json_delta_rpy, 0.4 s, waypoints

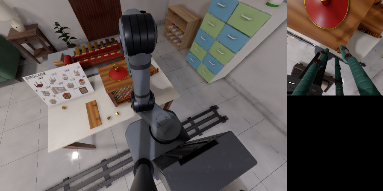R 460 0 324, 0 0 -100, 96 -28 0, 46. Base. Camera 0 141 873, 45 -20 -87, -41 -91 0

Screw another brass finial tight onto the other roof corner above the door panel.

{"arm": {"position": {"x": -14.1, "y": 106.6, "z": 5.3}, "rotation": {"roll": -0.2, "pitch": 0.1, "yaw": 32.3}}, "base": {"forward": 0.0, "left": 0.7, "turn_left": 0.0}}
